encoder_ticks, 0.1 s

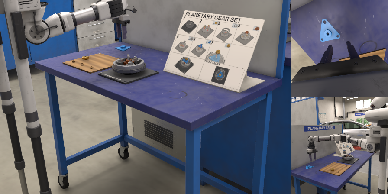R joints 14 99 -92 72 -81 91 -123, 816 235 89, 0 0 -100, 1 -100 0, 44. Torso joints 583. Base. Camera -322 -1540 549, 54 75 -37, 80 -60 -4
2204,3174,1005,2862,1123,3088,649,44,583,0,0,2048

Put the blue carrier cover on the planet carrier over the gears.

2108,3157,989,2721,1109,3083,602,44,583,0,0,2048
